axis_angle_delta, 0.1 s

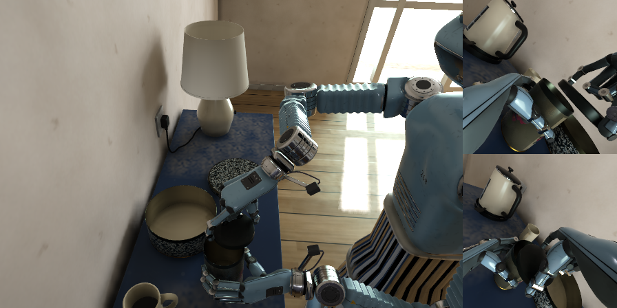R 556 133 169, -1 -1 -100, 87 49 -1, 61, tips 16 30 128, 16 147 127, 7 68 66, -10 64 58, -22 62 52. L 570 169 85, 61 -78 -10, -79 -62 0, 97, tips 16 -32 129, 25 -146 128, 6 -146 127, -11 -146 122, -28 -143 107. Camera 543 591 776, 4 -77 -64, -100 -7 2

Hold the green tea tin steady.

right position: 1.0 2.4 -0.4; rotation: 0.52 -0.85 -0.07 0.6; gripper: 4.6; thumb: 0.0 0.6 0.1; index: 0.0 -0.9 0.2; middle: 0.0 0.0 0.0; ring: 0.0 0.0 0.0; little: 0.0 0.0 0.0
left position: 0.0 0.0 -0.1; rotation: 0.01 0.43 -0.90 0.1; gripper: 8.2; thumb: 0.0 -0.4 0.1; index: 0.0 0.5 0.1; middle: 0.0 0.3 0.0; ring: 0.0 0.2 0.1; little: 0.0 0.0 0.0
